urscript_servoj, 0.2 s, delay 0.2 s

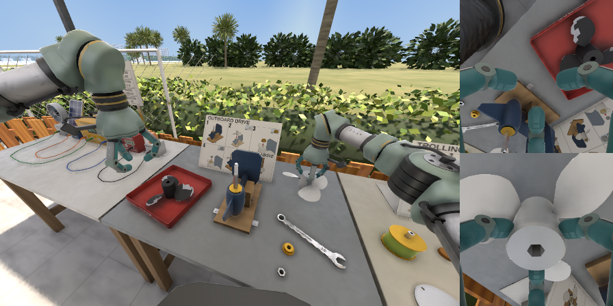R joints 96 27 -94 50 -122 113 66, 651 -273 109, 0 0 -100, -19 98 0, 49, tips 0 -33 139, 28 16 138, -28 16 138. L joints 125 53 -95 103 -116 137 65, 429 296 296, 0 0 -100, 45 89 0, 42, tips 0 30 133, 25 -14 132, -25 -14 133. Torso joints 256. Base. Camera 117 9 535, 85 9 -52, 10 -100 0
servoj([1.6753, 0.4713, -1.6373, 0.8781, -2.1328, 1.9661, 1.1445]) # right
rq_move(167) # right
set_thumb([0.000, -0.033, 0.139]) # right
set_index([0.028, 0.016, 0.138]) # right
set_middle([-0.028, 0.016, 0.138]) # right
servoj([2.1741, 0.9171, -1.6497, 1.7900, -2.0212, 2.3901, 1.1319]) # left
rq_move(180) # left
set_thumb([0.000, 0.030, 0.133]) # left
set_index([0.025, -0.014, 0.132]) # left
set_middle([-0.025, -0.014, 0.133]) # left
set_torso([0.256])
set_base([0.000, 0.000, 0.0000])

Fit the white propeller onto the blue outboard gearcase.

servoj([1.8061, 0.4464, -1.6688, 0.9112, -2.1239, 2.0993, 1.1716]) # right
rq_move(194) # right
set_thumb([0.000, -0.009, 0.127]) # right
set_index([-0.003, 0.001, 0.119]) # right
set_middle([0.002, -0.001, 0.119]) # right
servoj([2.1747, 0.9187, -1.6490, 1.7924, -2.0210, 2.3903, 1.1329]) # left
set_thumb([0.000, 0.029, 0.133]) # left
set_index([0.025, -0.014, 0.133]) # left
set_base([0.000, 0.000, 0.0003])
